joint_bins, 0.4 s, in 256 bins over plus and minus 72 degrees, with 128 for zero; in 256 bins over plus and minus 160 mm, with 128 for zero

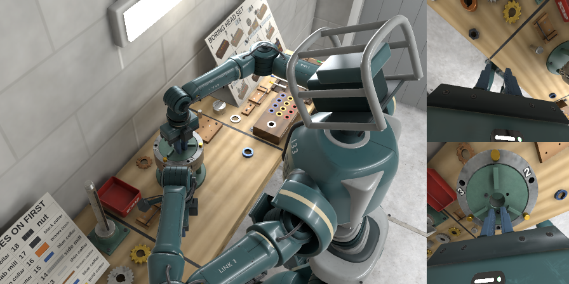R joints 89 7 -91 77 -91 89 -91, 485 24 161, 1 0 -100, -32 -95 0, 13. L joints 118 73 -115 136 -83 86 92, 313 270 199, 0 0 -100, 52 -85 0, 30. Torso joints 387. Base. Camera -70 725 1219, 35 -55 -76, -85 -53 0

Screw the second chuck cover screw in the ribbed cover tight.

128 128 128 128 129 128 36 30 128 128 128 128 128 128 128 69 128 128 128 128
